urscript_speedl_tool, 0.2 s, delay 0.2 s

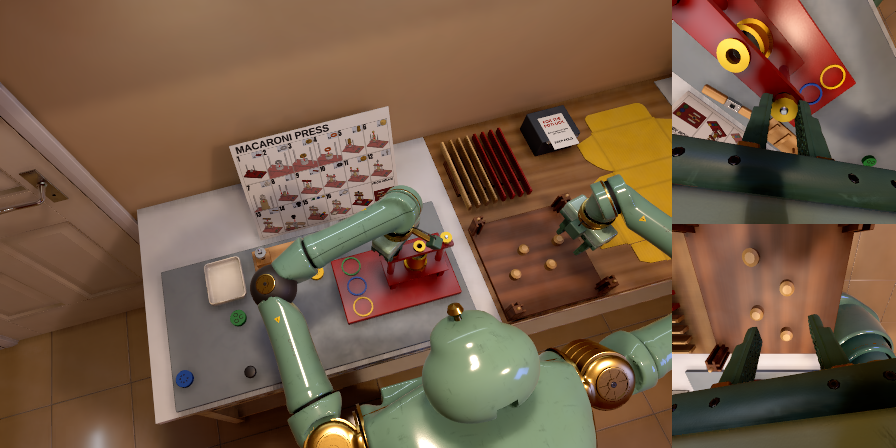R 500 1058 455, 0 100 0, 47 0 -88, 50. L 78 1023 421, 0 100 -1, -65 -1 -76, 25. Base. Camera 1240, -5 90 43, 100 5 0

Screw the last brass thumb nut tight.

speedl(in_tool([0.000, 0.000, 0.000, 0.00, 0.00, 0.00]), a=5) # right
rq_move(138) # right
speedl(in_tool([0.000, 0.000, 0.000, 0.01, -0.02, 2.06]), a=5) # left
rq_move(216) # left
set_base([0.000, 0.000, 0.00])
